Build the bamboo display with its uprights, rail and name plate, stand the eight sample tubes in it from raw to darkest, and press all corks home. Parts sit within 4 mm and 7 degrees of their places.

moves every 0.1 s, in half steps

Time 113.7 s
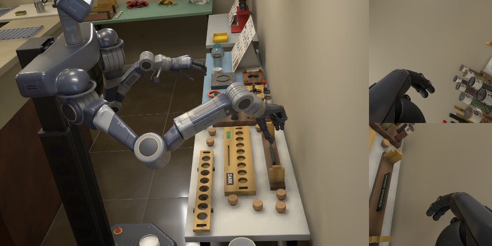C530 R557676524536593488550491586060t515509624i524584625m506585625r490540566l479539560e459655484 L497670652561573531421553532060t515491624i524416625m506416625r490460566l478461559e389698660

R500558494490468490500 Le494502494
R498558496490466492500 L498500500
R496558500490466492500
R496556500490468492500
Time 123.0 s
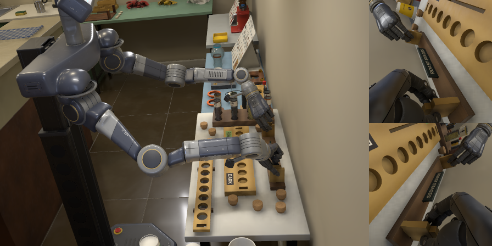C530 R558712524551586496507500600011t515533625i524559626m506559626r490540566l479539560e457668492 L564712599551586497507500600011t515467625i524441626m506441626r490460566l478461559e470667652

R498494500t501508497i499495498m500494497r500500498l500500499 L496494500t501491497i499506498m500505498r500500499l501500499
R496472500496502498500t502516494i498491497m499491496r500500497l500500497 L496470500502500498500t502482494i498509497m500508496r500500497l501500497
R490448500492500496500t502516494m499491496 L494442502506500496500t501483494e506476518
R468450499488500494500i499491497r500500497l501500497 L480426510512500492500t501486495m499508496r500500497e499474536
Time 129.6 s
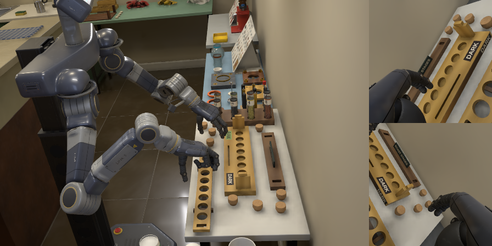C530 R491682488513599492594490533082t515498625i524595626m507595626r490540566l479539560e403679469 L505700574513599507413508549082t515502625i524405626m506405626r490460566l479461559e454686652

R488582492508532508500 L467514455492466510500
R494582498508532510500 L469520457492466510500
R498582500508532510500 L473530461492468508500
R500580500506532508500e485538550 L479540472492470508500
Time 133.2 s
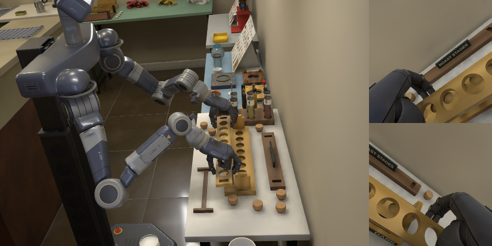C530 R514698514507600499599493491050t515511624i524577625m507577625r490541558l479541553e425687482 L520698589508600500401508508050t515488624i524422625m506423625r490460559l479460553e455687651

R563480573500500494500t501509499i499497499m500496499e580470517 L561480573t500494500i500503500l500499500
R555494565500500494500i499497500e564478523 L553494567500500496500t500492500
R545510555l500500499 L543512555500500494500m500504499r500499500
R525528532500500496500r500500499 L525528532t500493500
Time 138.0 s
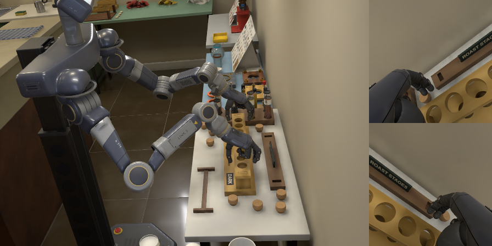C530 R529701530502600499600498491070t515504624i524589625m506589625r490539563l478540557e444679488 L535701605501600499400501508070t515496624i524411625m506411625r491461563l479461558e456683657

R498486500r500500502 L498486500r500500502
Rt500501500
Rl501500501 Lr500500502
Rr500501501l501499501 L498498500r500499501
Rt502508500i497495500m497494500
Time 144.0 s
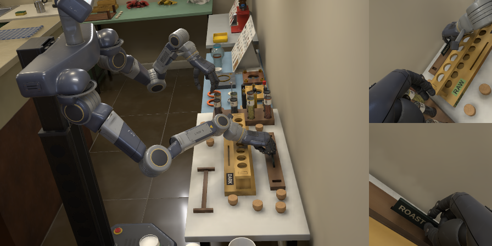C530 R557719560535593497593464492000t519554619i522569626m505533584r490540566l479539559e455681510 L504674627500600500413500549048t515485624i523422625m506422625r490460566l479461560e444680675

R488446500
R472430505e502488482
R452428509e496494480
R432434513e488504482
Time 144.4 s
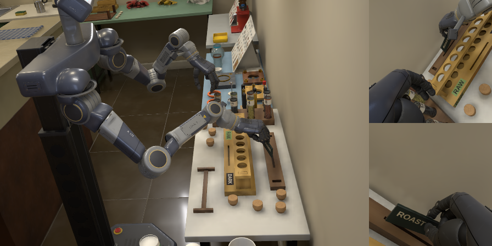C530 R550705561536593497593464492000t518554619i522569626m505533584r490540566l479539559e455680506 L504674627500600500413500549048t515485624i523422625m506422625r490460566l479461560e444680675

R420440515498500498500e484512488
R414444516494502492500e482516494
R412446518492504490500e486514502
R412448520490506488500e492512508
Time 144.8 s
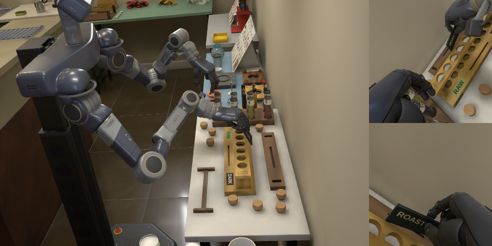C530 R531692565542591493590458492000t518554619i522569626m505533584r490540566l479539559e450683504 L504674627500600500413500549048t515485624i523422625m506422625r490460566l479461560e444680675

R414458518490506488500e492512510
R418478516492504490500e488514512
R434512513492504490500e480520510
R456552509490506490500e468528505
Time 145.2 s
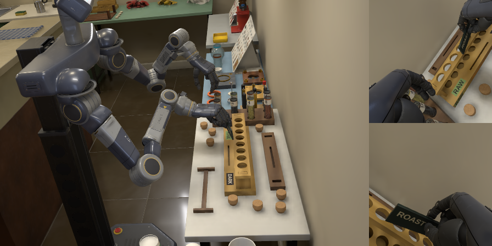C530 R516691568549586485586449492000t518554619i522569626m505533584r490540566l479539559e447687506 L504674627500600500413500549048t515485624i523422625m506422625r490460566l479461560e444680675

R478580506490506488500e462530501
R490590504492504488500e464526501
R494580502492504490500e472520501
R496560500494502492500e482512504
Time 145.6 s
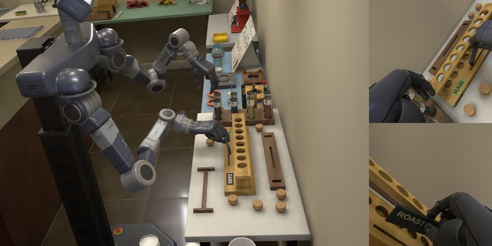C530 R515709568555580478581442492000t518554619i522569626m505533584r490540566l479539559e439693507 L504674627500600500413500549048t515485624i523422625m506422625r490460566l479461560e444680675

R498536500
R498514500500500498500
R498502498
hold
hold
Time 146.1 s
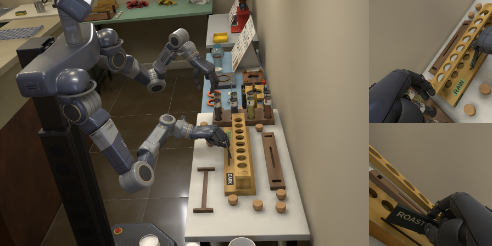C530 R515712568557579478580441493000t518554619i522569626m505533584r490540566l479539559e438694507 L504674627500600500413500549048t515485624i523422625m506422625r490460566l479461560e444680675

hold
R500500500502510500500
R500500502502520500500
R500502506502522500500
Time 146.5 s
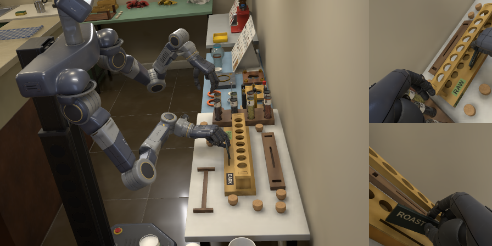C530 R515713568554580473579441484000t518554619i522569626m505533584r490540566l479539559e439694511 L504674627500600500413500549048t515485624i523422625m506422625r490460566l479461560e444680675

R502502504504520500500
R500504500
R500508498500504502500
R498508498
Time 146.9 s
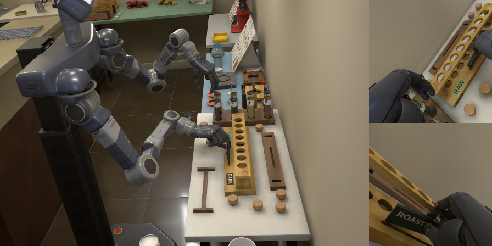C530 R515714569551581470578442478000t518554619i522569626m505533584r490540566l479539559e441693515 L504674627500600500413500549048t515485624i523422625m506422625r490460566l479461560e444680675

R498506498
R496504500
R494502500
R492502500
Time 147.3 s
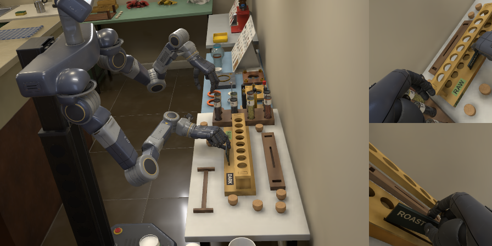C530 R515715569551581470578442478000t518554619i522569626m505533584r490540566l479539559e441694516 L504674627500600500413500549048t515485624i523422625m506422625r490460566l479461560e444680675

R492500498
R496500498502500502500
R500502498502500506500
R504504498502500512500
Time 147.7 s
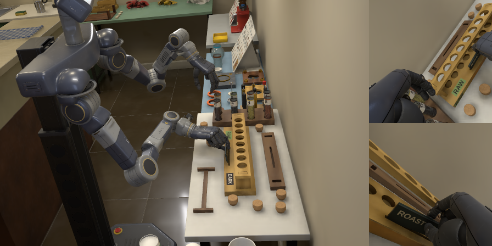C530 R514716569548583471580445477000t518553619i522569626m505533584r490540566l479539559e441694516 L504674627500600500413500549048t515485624i523422625m506422625r490460566l479461560e444680675

R508504500502500514500
R506506502506500512500
R502506502510500508500
R500504498512500502500
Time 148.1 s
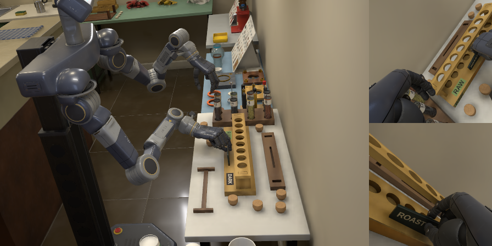C530 R516718569541588475584453475000t518554619i522569626m505533584r490540566l479539559e442693516 L504674627500600500413500549048t515485624i523422625m506422625r490460566l479461560e444680675

R498504496512500500500
R496506496510500498500
R496506496510500498500e492502490
R498504496510500498500
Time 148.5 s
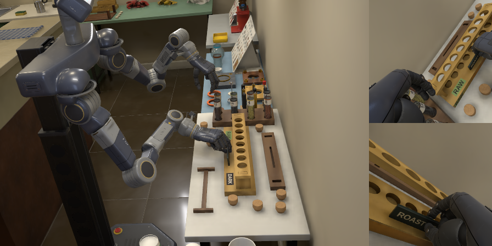C530 R516719569542589482584454471000t518554619i522569626m505533584r490540566l479539559e439695514 L504674627500600500413500549048t515485624i523422625m506422625r490460566l479461560e444680675

R498502494508500500500
R498502496504500500500
hold
hold
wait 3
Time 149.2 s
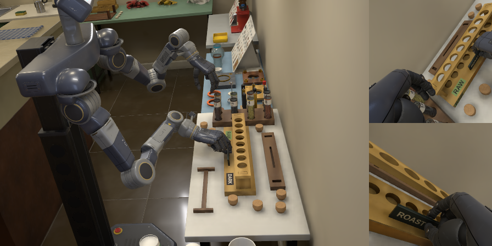C530 R516720569542589485584455470000t518553619i522569626m505533584r490540566l479539559e438695513 L504674627500600500413500549048t515485624i523422625m506422625r490460566l479461560e444680675

R498498496
hold
R498500498
hold
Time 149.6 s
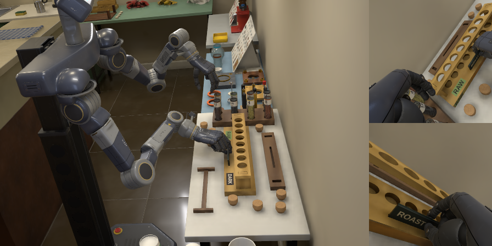C530 R516720568542589485584455470000t518553619i522569626m505533584r490540566l479539559e438695513 L504674627500600500413500549048t515485624i523422625m506422625r490460566l479461560e444680675

hold
Rt497493503i500504500
Rt496488505i500505500
Rt495484506
Rt496490503
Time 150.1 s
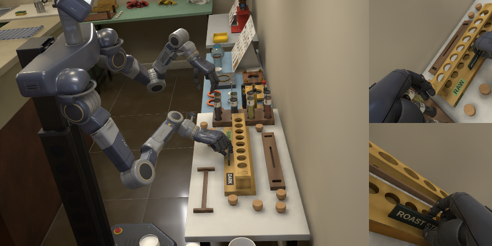C530 R516720568542589485584455469000t517545623i522573626m505533583r490540566l479539559e438695513 L504674627500600500413500549048t515485624i523422625m506422625r490460566l479461560e444680675

Rt498499500i499500500
Rt499502498i499499500
Rt499503497
Rt499504497
Rt498501499i500500499
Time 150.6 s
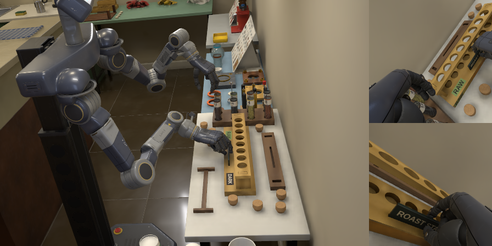C530 R516720568542589485584455469000t518549620i521572626m505533583r490540566l479539559e438695513 L504674627500600500413500549048t515485624i523422625m506422625r490460566l479461560e444680675

Rt498499501
hold
hold
R488476500 L506500506500494500500
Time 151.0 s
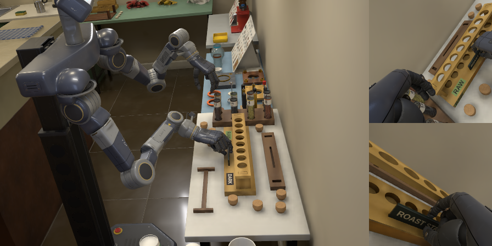C530 R515719568542589485584455470000t517547621i521573625m505533583r490540566l479539559e438695513 L504674627500600500413500549048t515485624i523422625m506422625r490460566l479461560e444680675

R474452500 L516502514500488500500
R456438503 L524504520500484500500
R442430499500498500500e500500498 L528504523500482500500
R453430471500494504500e490500476 L530504525500480498500
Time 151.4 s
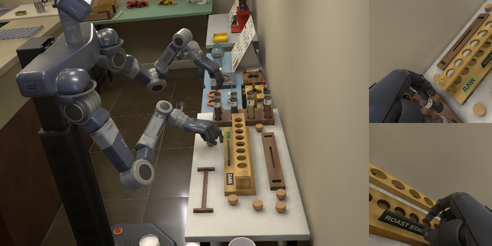C530 R506705568542590486585456471000t517547621i521573625m505533583r490540566l479539559e437695513 L510675632500600500407500537048t515485624i523422625m506422625r490460566l479461560e444680675

R473436439500488510500e477502456 L530504525500478498500
R490450414500482514500e459502439 L530506525502478500500
R500462398500480514500e447500431 L530506525502478500500
R502468392500478514500e447496433 L530506525500478500500
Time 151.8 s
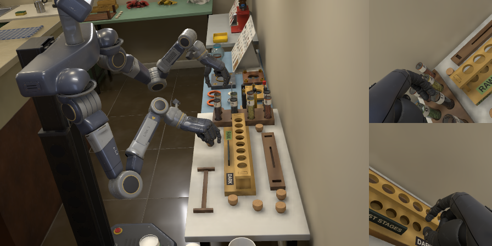C530 R504695549534593491592465483000t517547621i521573625m505533583r490540566l479539559e429696500 L517677638500600500402500521048t515485624i523422625m506422625r490460566l479461560e445679675

R502468394500478516500e455488435 L530506527500478500500
R504468394500478516500e465478437 L530506527500480498500
R504468394500478514500e471472435 L530506527500480498500
R502470394500478514500e477464438 L530508527500478500500
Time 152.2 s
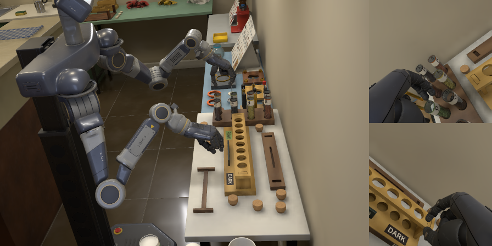C530 R505689526525597496597475499000t517547621i521573625m505533583r490540566l479539559e420692486 L524679644500600500400500505048t515485624i523422625m506422625r490460566l479461560e446678675

R502470396500478516500e483458438 L530510527502478500500
R502470396500478516500e487452440 L530512525502478498500
R502468396500478516500 L528514525500478498500
R502468398500478516500 L526518524500480498500
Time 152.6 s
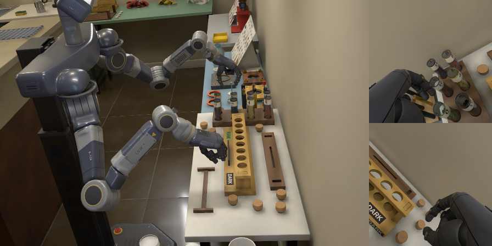C530 R505682502513599498598487516000t517547621i521573625m505533583r490540566l479539559e416682473 L531682650500600500401500488048t515485624i523422625m506422625r490460566l479461560e448677674

R504470400502478516500 L524522522500480500500
R504470402502478514500 L518522516500482500500
R502470406500480512500 L512522510500486500500
R501476426500484510500e511452472 L504518506500490500500
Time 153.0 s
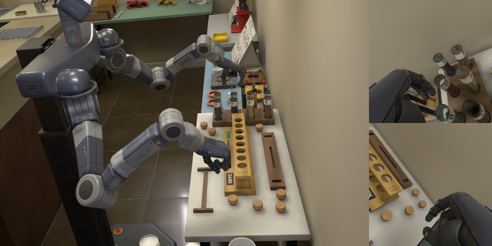C530 R506676483504600500596496529000t517547621i521573625m505533583r490540566l479539559e418671465 L535686653500600500403500477048t515485624i523422625m506422625r490460566l479461560e449678673

R501484450500488508500 L500514504502492498500
R498492476
R498496494 L498502502500498500500
hold
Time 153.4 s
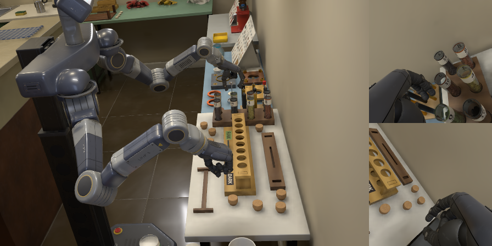C530 R506674476500600500594500535000t517547621i521573625m505533583r490540566l479539559e419666462 L535689653500600500404500473048t515485624i523422625m506422625r490460566l479461560e448679672

L498498500
R498500502
L498498500
R498500504
R498500504
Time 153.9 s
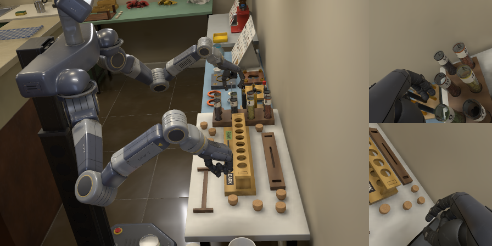C530 R506674476500600500594500534000t517547621i521573625m505533583r490540566l479539559e419666462 L535688653500600500404500473048t515485624i523422625m506422625r490460566l479461560e449679672

hold
hold
L498518502t500495500i500505500m500505500
L498538502e484514498
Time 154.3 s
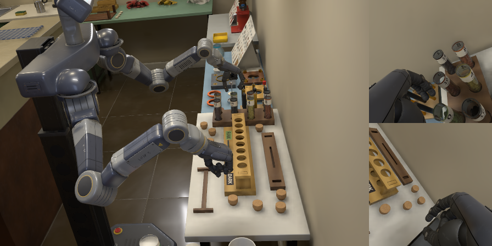C530 R506674477500600500594500534000t517547621i521573625m505533583r490540566l479539559e419666462 L535691653500600500404500473044t515483624i523424625m506424625r490460566l479461560e448680672

L498546502t500495500i500505500
L498544502t500496500i500505500m500504500
L498536500500502500500t500496500i500505500m500504500
L498526500i500505500m500504500
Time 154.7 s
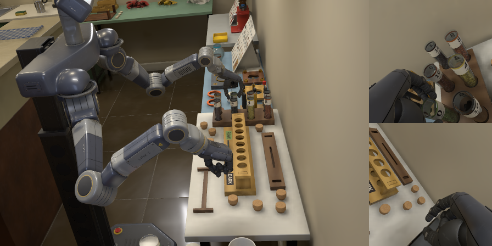C530 R506674477500600500594500534000t517547621i521573625m505533583r490540566l479539559e419666462 L535700653500600500404500474033t515478624i523431625m506429625r490460566l479461560e444684670

L498512502t500496500i500505500m500504500
Lt500496500i500505500m500504500
Lt500496500i500505500m500504500
Lt500501500i501500500m500504500
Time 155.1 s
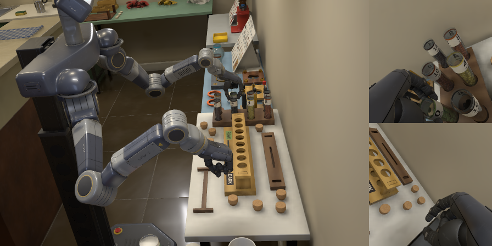C530 R506674477500600500594500534000t517547621i521573625m505533583r490540566l479539559e419666462 L535701654500600500404500474027t515476625i524434626m506434625r490460566l479461560e443685670

Lt500499500i500502499m500499500
L498496500t500494499i500504499m500501500r500500499l500500499
L498472500t501489498i499506499m500502499r500500497l500500498
L498444500500500498500i499505499l501500497
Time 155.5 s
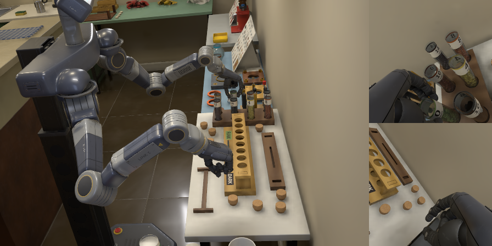C530 R506674477500600500594500534000t517547621i521573625m505533583r490540566l479539559e419666462 L535697654500600500404500474026t515475624i524435626m506433625r490460564l479461558e444684670

L498422500500500496500m500504498r500500497
L496410498500500494500i499506498r500500497l501499497e532460519
L496404492502500494500t501491498r500500497e536454517
L494402482502500492500m500504499r500500497l500500498e540454509
